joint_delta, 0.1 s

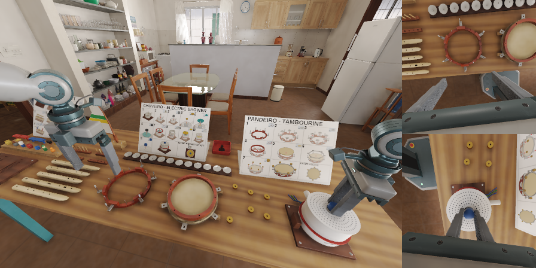R joints 86 70 -76 128 -85 99 164, 453 -364 150, 0 0 -100, 96 -27 0, 29. L joints -13 124 16 128 117 -71 42, 419 397 236, 0 0 -100, 0 -100 0, 128. Torso joints 642. Base. Camera 142 13 587, 82 13 -55, 15 -99 0

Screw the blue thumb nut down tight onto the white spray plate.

R500500500499500501519471 B500500500
